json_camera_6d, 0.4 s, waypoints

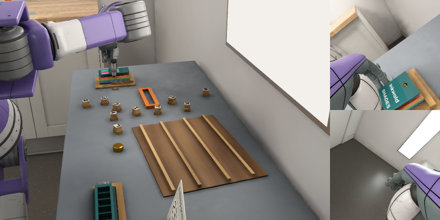R -474 34 538, 3 90 43, 18 42 -89, 96, tips 15 -12 123, 21 106 124, 4 106 125, -13 107 122. L -188 -145 1428, 2 90 43, 18 42 -89, 46, tips 15 -16 124, 24 -77 125, 6 -77 125, -10 -42 57. Base. Camera 532, -3 -90 -43
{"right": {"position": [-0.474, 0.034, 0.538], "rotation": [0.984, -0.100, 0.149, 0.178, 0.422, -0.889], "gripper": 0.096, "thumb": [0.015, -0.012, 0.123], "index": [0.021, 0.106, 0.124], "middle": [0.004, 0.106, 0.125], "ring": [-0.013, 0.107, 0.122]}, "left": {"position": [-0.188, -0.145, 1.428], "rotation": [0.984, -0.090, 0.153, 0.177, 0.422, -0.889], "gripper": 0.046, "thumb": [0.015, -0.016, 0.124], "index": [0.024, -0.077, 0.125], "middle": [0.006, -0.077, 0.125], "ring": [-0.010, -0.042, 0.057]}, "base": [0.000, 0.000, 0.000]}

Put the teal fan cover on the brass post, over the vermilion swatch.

{"right": {"position": [-0.474, 0.034, 0.538], "rotation": [0.984, -0.100, 0.149, 0.178, 0.422, -0.889], "gripper": 0.096, "thumb": [0.015, -0.012, 0.123], "index": [0.021, 0.106, 0.124], "middle": [0.004, 0.106, 0.125], "ring": [-0.013, 0.107, 0.122]}, "left": {"position": [-0.189, -0.144, 1.428], "rotation": [0.984, -0.087, 0.155, 0.177, 0.421, -0.890], "gripper": 0.032, "thumb": [0.016, -0.023, 0.123], "index": [0.024, -0.074, 0.125], "middle": [0.006, -0.074, 0.124], "ring": [-0.010, -0.042, 0.057]}, "base": [0.000, 0.000, 0.000]}
